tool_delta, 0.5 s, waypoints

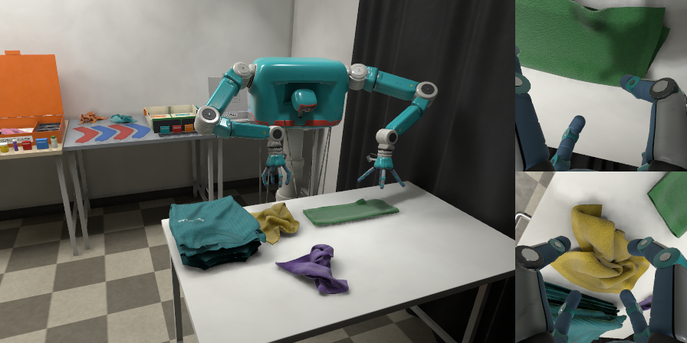R 102 677 1490, 8 97 -25, 28 -26 -93, 78, tips 0 -50 123, 45 0 123, 0 42 123, -43 0 123. L 571 690 1532, -3 97 -24, 24 24 94, 58, tips 0 36 123, 96 0 108, 0 -36 123, -91 0 113. Base. Camera 1615, 1 39 92, 100 -3 0

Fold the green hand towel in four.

R438469486506503485479t500508500i488500499m500490500r512500499 L486513494492508537499t500500500i500500499m500500500r495500496 B499500500
